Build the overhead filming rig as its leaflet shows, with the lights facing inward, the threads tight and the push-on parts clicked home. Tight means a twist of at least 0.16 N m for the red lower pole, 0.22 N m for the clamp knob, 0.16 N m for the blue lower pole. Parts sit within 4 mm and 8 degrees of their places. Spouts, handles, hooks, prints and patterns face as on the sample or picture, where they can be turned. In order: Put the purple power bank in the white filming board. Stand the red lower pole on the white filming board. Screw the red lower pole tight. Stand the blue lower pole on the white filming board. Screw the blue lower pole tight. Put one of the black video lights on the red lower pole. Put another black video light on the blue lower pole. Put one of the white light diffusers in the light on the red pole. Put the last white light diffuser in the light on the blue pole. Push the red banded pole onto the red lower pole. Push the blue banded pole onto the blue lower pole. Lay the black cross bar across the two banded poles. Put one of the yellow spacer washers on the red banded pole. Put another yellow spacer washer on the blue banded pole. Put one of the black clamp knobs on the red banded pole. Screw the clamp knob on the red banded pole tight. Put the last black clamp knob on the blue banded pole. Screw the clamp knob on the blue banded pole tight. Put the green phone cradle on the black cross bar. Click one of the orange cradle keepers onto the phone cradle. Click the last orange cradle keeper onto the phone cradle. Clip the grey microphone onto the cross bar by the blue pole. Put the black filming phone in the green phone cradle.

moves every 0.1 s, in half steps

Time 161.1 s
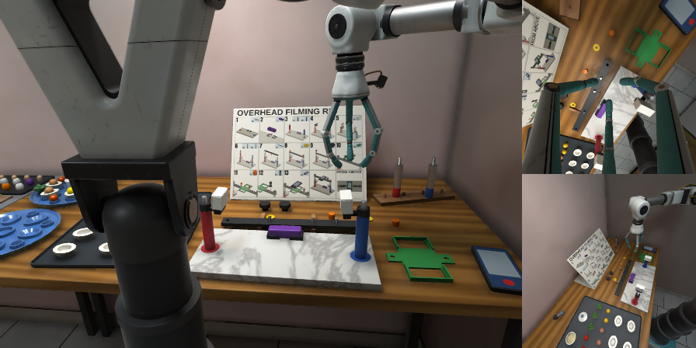C521 R551564444505600498482499402048t500470700i526515700m474515699e602487375

R564504612
R571508605503500502500
R579510601
R589514591503500502500
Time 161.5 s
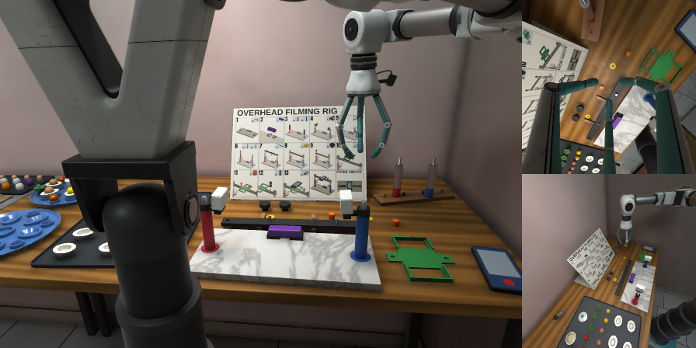C521 R563566463503600498482499402048t500470700i526515700m474515699e599490383

R595516583
R601518575503500502500
R606520569
R604522565
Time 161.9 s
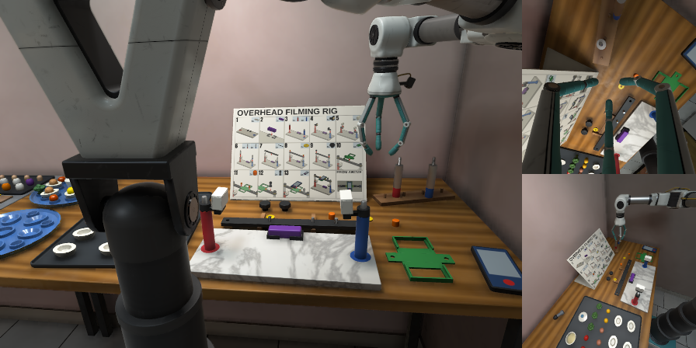C521 R581570476501600499482499402048t500470700i526515700m474515699e596491389

R599524561503500500500
R577522547
R552520531503500500500
R526512515
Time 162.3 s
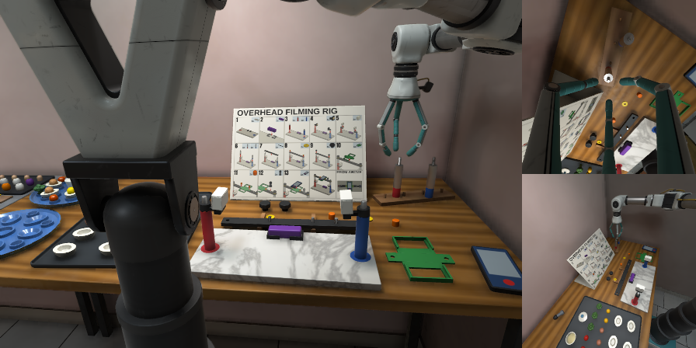C521 R596574485500600499482499402048t500470700i526515700m474515699e592493396

hold
hold
hold
hold
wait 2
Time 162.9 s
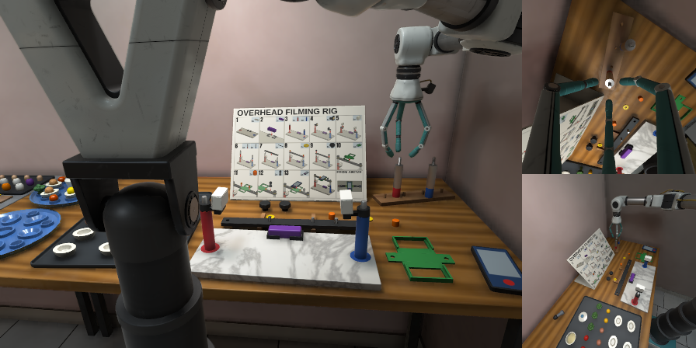C521 R597575486500600500482500402048t500470700i526515700m474515699e592493397

R498496496
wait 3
R495512496500498500500t500503500i498499500m502499500
R495528496t500506500i496497500m504497500
R495548496i496497500
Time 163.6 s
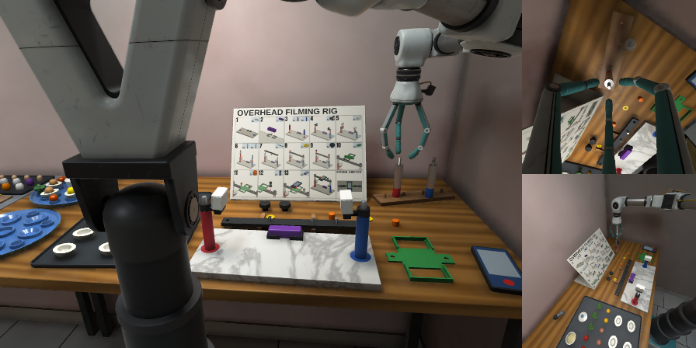C521 R597577486500600500482500402043t500473700i524514700m476514699e592494397

R497556498t500506500i496498500m504498500
R497552498t500506500i495498500m504498500
R497540498t500506500i496498500m504498500
R497520498t500506500i496497500m504498500
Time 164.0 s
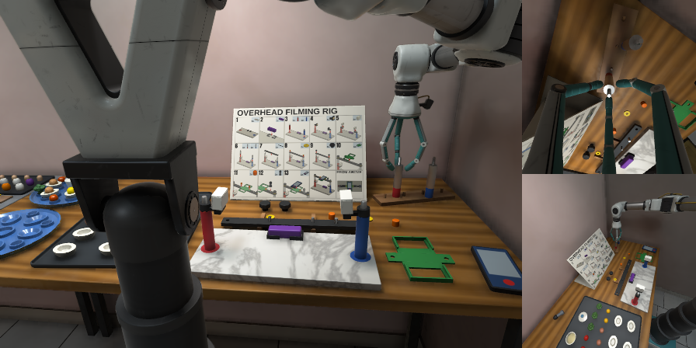C521 R597586486500600500483500402029t500481700i519511699m481511699e591497397

R497508498t500506500i496497500m504498500
Rt500506500i496498500m504498500
Rt500506500i496498500m504498500
Rt500501500i499500500m504498500
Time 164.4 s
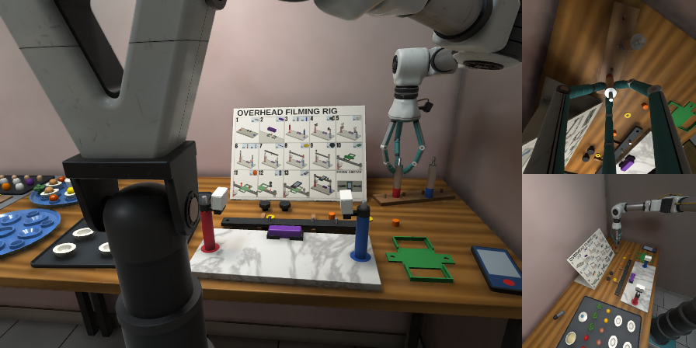C521 R597587486500600500482500402019t500488700i515509700m485509700e590498397

Rt500504498i495497498m504497498
Rt500509496i488493495m510494496
Rt500513495i484491494m514491494
Rt500510497i487492496m512493496
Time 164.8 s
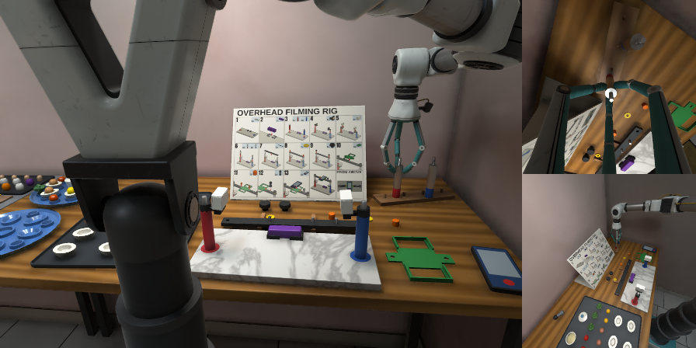C521 R597588486500600500482500402017t500489699i514509699m486509699e590498397

hold
Rt500509497
hold
R497488498
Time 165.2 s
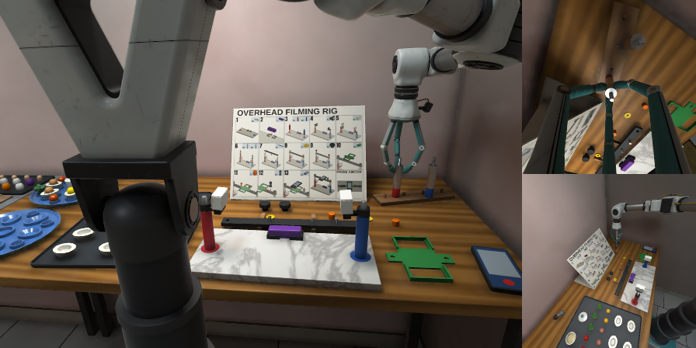C521 R597588486500600500482500402017t500489699i514508700m486509699e590498397

R495474496
R478458493
R448446486
R415438480i486492494m513493495
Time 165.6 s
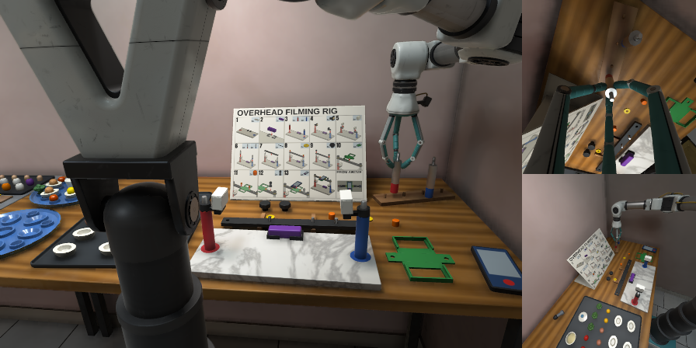C521 R594582485500600500482500402017t500489699i514508700m486509699e592496396

R393432476499500502500t500511496i484491493m514492494
R383432473t500512496i483490493m516491494
R377432471i482490493m517490494
R375434470
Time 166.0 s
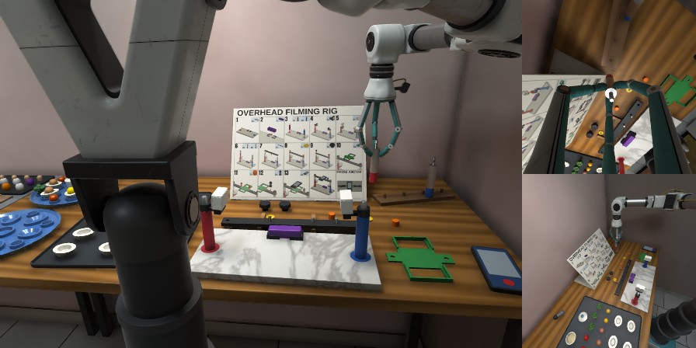C521 R575571481500600500482500402016t500489699i514508699m486508699e594493394

R375432470
R377432471m517491493
R377432471e488488526
R375436467497500500500e485484534
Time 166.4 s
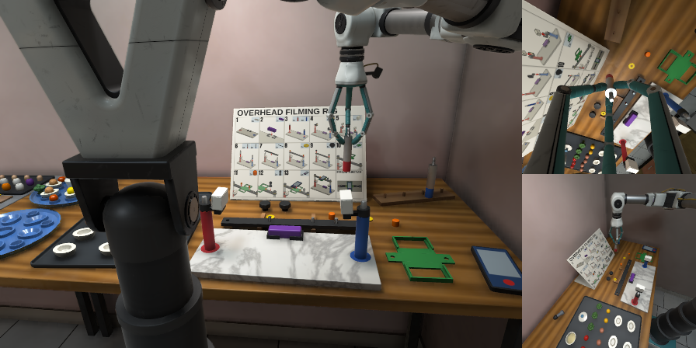C521 R557562477500600500482500402016t500489699i514508699m486508699e593492397

R375438464e481490536
R375444457e481492536
R376448453e478496536
R376456445
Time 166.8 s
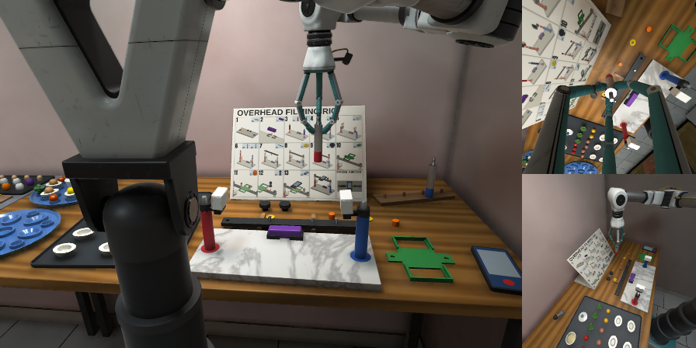C521 R533551471500600500482500402016t500489699i514508699m486508699e589490403

R378460439
R378468432
R379474428e469492542
R381482422e464486545
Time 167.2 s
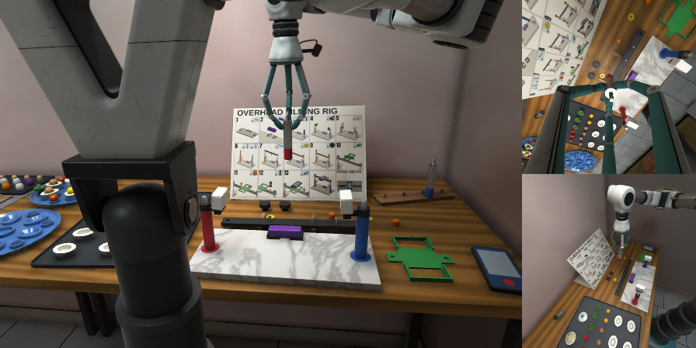C521 R515546462500600500482500402016t500489699i514508699m486508699e583490411

R385486417e464482545
R388492412497498500500e460480547
R390496411e452484551
R391498409e438492556
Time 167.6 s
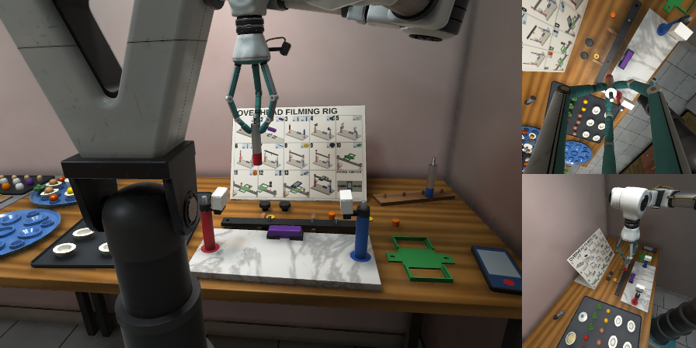C521 R493544446500600499483499401016t500489699i514508699m486508699e575486421

R389498408e429500559
R391498409e422484562
R392500410e412480562
R406502423
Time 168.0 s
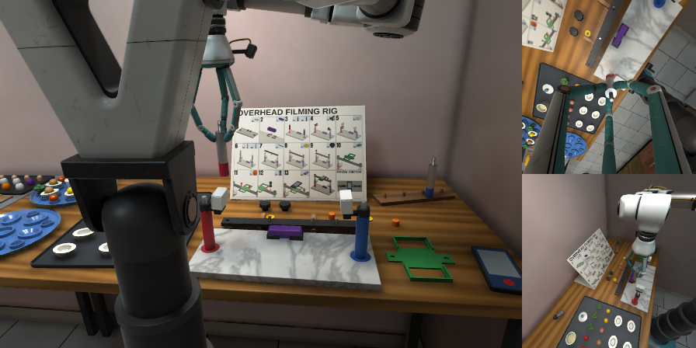C521 R475544431501600499483499401016t500489699i514508699m486508699e561484433

R428506439
R454504461
hold
hold
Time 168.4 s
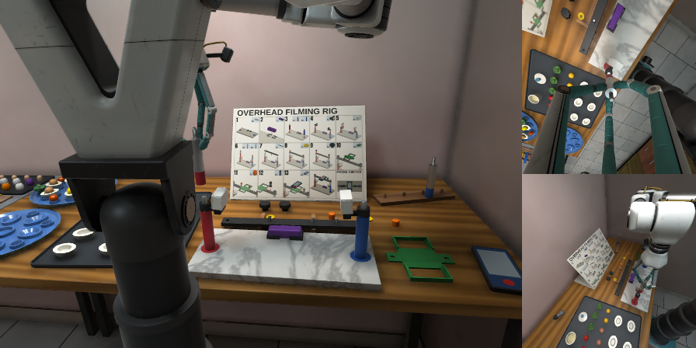C521 R465545424501600499483499401016t500489699i514508699m486508699e551484438

hold
hold
hold
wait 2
R497500498i481491492m518491493
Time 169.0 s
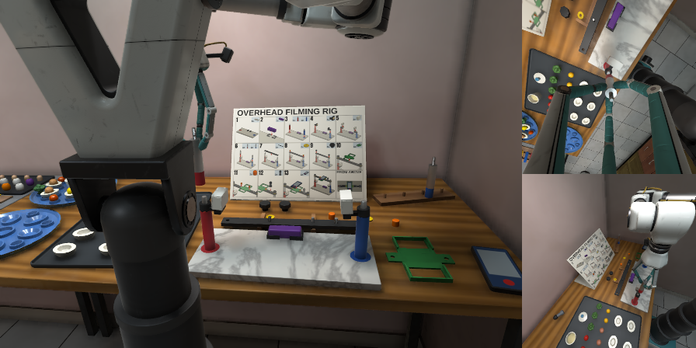C521 R465545423500600498483498401016t500489699i514508699m486508699e551484438

hold
hold
hold
R499510502498500499500
R502524504
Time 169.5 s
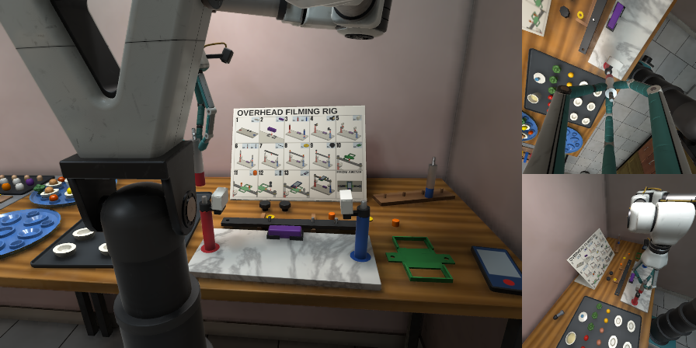C521 R465546423500600498483498401016t500489699i514508699m486508699e551485438

R504536505
R504540505
R502538501
R500532500
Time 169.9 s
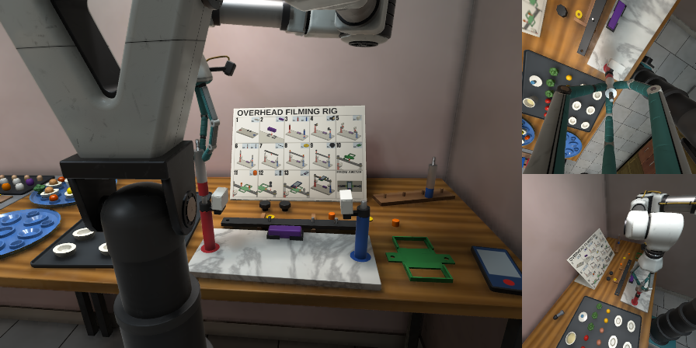C521 R466552424500600497483498401016t500489699i514508699m486508699e553489437

R498526499
R498522499
R497514498
hold
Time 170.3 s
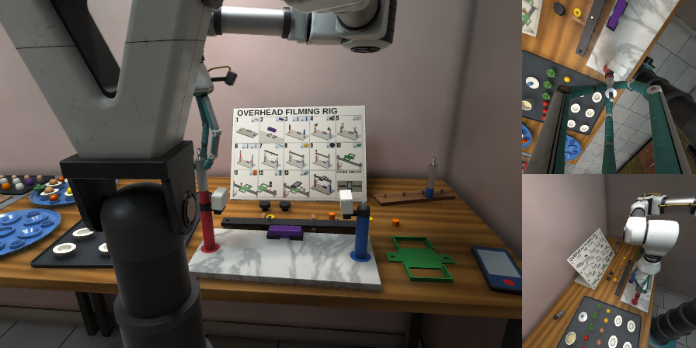C521 R466557425500600498483498401016t500489699i514508699m486508699e553491436

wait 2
Rt500506498i491495497m509496497
R498496499t500500501i500500501m500500501
R498486496t500499500i501500500m499500500
R496474495503500500500t500498500i501501500m499500500
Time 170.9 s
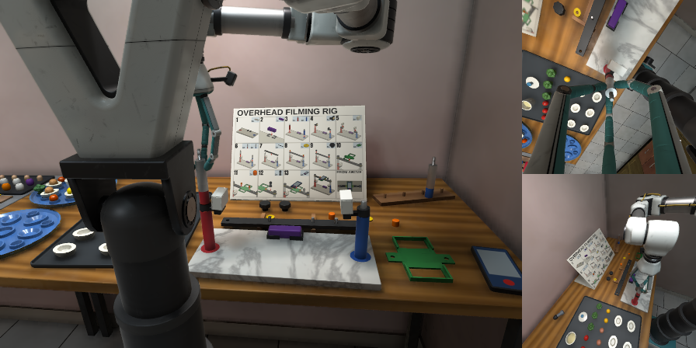C521 R466556424500600498483498401019t500488700i516509700m485509700e553491436

R496466492t500498499i501501499m499501499
R496464492504500501500t500498499i502501499m498501499
R496474492t500494500i503502500m496502500
Rt500494500i502501500m498501500
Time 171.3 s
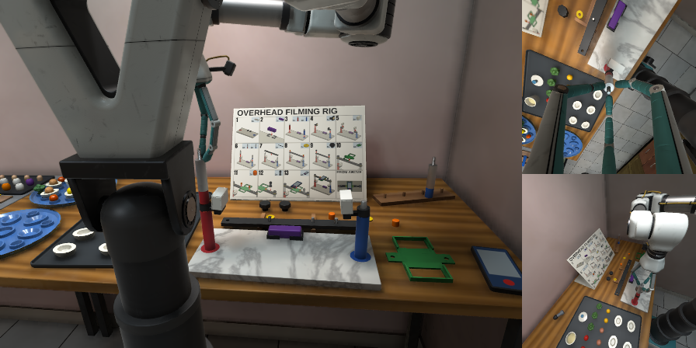C521 R466551424500600499483499401023t500485699i517510699m483510699e552488437

R497494498i500500501
Rt500498500
hold
hold
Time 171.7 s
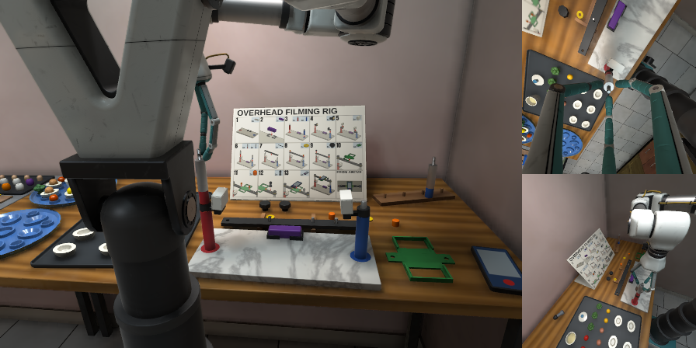C521 R466551424500600500483500401029t500479699i518511700m481511699e552488437

R498500499i498498500
R498502499t500506501i493496500m505497501
R497504498501500498500t500511501i490494500m509494501
R497504498t500510500i494497499m510494500
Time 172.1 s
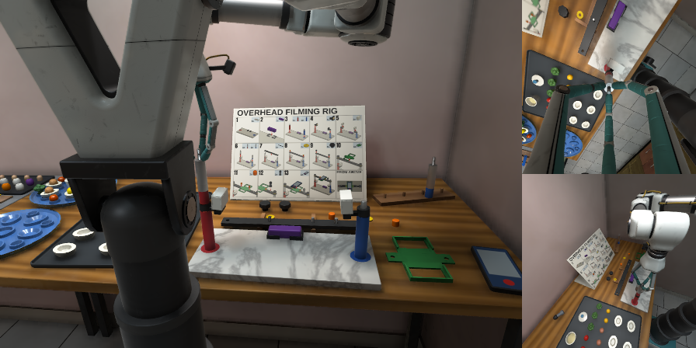C521 R466551424500600500483500401012t500488700i510506700m488507700e552488437

Ri496498500m505497500
R497502498t500503498i495497498m504498498
R500508497t500508497i489494496m509495496
R498514499t500512495i483490493m515491493
R498520499t500518493i476486489m522487490
